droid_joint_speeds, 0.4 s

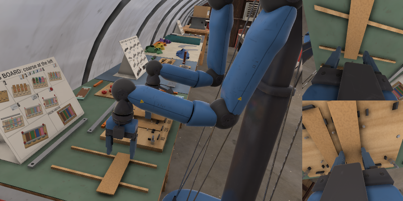R joints -12 -13 117 0 -104 31, 345 -161 44, 0 0 -100, -33 -94 0, 53. L joints -6 7 98 0 -105 79, 476 174 57, 0 0 -100, 96 -29 0, 70. Torso joints 724. Base. Camera 481 842 530, -13 -92 -38, -99 10 9

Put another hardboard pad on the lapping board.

[0.00, -0.01, -0.04, 0.00, 0.05, 0.00, 0.55, 0.00, 0.00, 0.00, 0.00, 0.00, 0.00, 0.26, 0.000, 0.000, 0.000, 0.000]
